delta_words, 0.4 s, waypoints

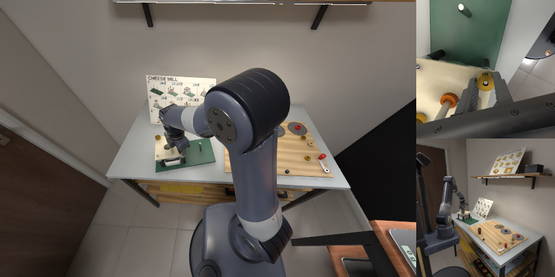R -127 556 364, 0 100 0, 64 0 -77, 27. Base. Camera 680, 0 78 62, 100 0 0

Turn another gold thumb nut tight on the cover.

R right 0 cw 51 close 10 B500500500
